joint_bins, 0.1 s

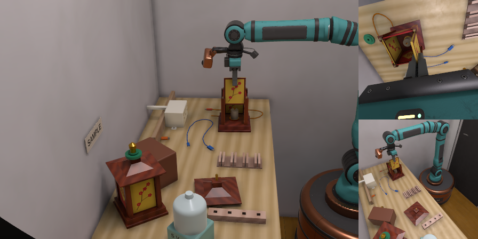R joints 17 -2 94 0 88 -5, 607 -168 1038, -1 0 -100, 21 98 0, 3. Camera 984 1448 1723, -7 -88 -46, -99 10 -5

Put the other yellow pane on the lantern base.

128 128 134 128 122 128 0
